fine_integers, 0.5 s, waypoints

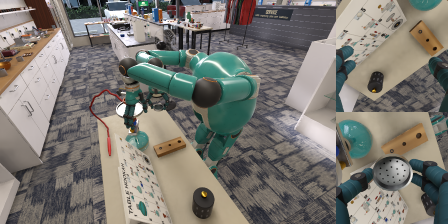R 380 -23 322, 1 1 -100, -89 45 0, 50, tips 0 -34 145, 12 32 146, -12 33 146. L 522 104 379, 0 0 -100, -75 -67 0, 110, tips 0 64 145, 12 -63 147, -12 -63 147. Base. Camera 614 698 818, -30 -76 -58, -92 40 -4
37977,-2268,32238,-16453,26642,45,4992,0,-3433,14520,1152,3191,14643,-1151,3348,14645,52239,10447,37939,-28639,12820,7,10976,0,6396,14529,1152,-6297,14678,-1151,-6284,14656,0,0,0

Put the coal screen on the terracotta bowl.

45155,-5621,40923,-17076,26219,-27,3497,0,-2069,14223,1152,2192,14444,-1152,2247,14446,52248,10412,38052,-28636,12822,-13,11020,0,6418,14503,1151,-6339,14646,-1151,-6321,14647,14,7,3
